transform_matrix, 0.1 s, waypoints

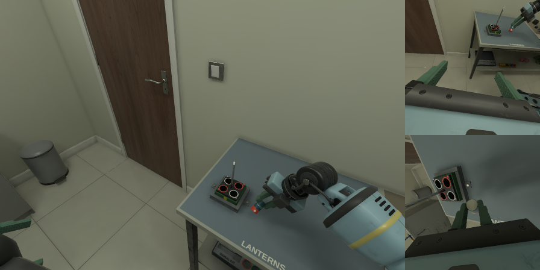R 551 -50 92, 15 45 -88, -22 -85 -47, 24. L 201 447 199, 76 -37 -53, -45 -89 -4, 110. Base. Camera 134 27 629, 77 25 -58, 31 -95 0
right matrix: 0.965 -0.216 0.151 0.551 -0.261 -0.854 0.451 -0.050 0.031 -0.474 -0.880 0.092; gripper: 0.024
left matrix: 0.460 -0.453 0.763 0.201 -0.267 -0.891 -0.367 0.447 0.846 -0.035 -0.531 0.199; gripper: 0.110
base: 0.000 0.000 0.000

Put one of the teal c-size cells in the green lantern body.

right matrix: 0.926 0.226 0.302 0.552 0.078 -0.899 0.432 -0.021 0.368 -0.376 -0.850 0.107; gripper: 0.015
left matrix: 0.461 -0.453 0.763 0.201 -0.267 -0.891 -0.367 0.447 0.846 -0.035 -0.532 0.199
base: 0.000 0.000 -0.001
